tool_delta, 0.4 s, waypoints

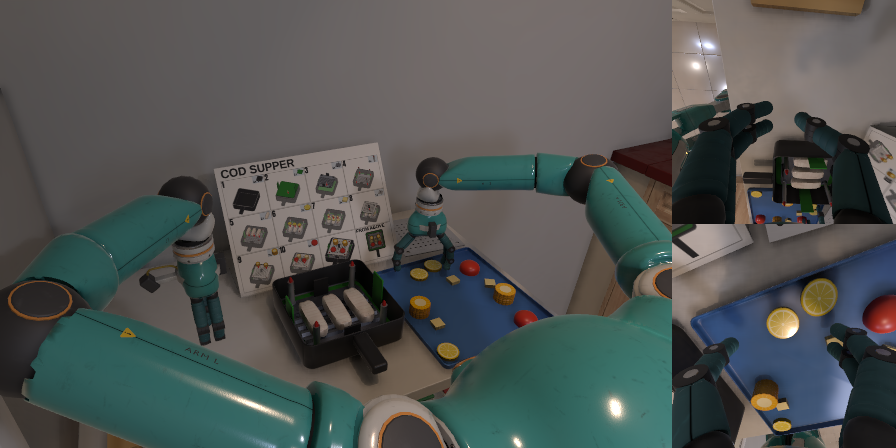R 209 662 914, 0 100 -1, 99 0 14, 101, tips 0 -60 146, 12 58 147, -12 58 147. L -208 548 578, 1 100 0, -40 0 92, 24, tips 0 20 145, 12 -20 147, -12 -20 146. Base. Camera 712, 0 52 86, 100 0 0

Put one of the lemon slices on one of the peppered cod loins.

R509497498500500519473t500511500i500482495m500481493 L500500500500500500501t500500500i500500500m500501500 B500500500
